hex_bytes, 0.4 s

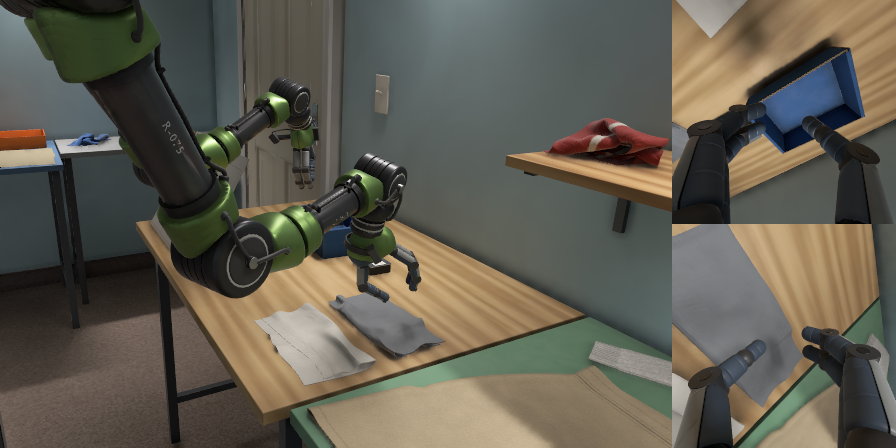R 128 456 991, 49 84 22, 86 -51 4, 40, tips 0 -29 146, 12 28 147, -12 28 147. L -62 351 1411, 12 99 7, 20 -9 98, 40, tips 0 29 146, 12 -28 147, -12 -28 147. Base. Camera 537, 1 32 95, 100 -3 0

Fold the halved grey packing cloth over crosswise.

8377BD82A932793B66AFD800800800800800800800800800800800800800800800AFC800800800800800800800800800800800800
